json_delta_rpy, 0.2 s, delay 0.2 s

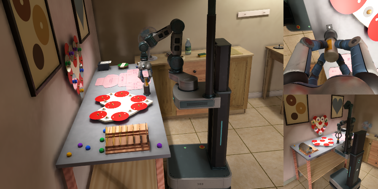R 379 -115 116, 0 0 -100, 68 -73 0, 34, tips 0 -25 158, 27 0 158, 0 28 157, -26 0 157. Base. Camera 240 1659 793, 9 -91 -41, -99 -6 -9

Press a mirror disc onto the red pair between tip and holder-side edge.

{"arm": {"grip": 0.29, "middle": {"middle_x": 0.0, "middle_y": -1.2, "middle_z": 0.0}, "ring": {"ring_x": 1.4, "ring_y": 0.0, "ring_z": 0.0}}}
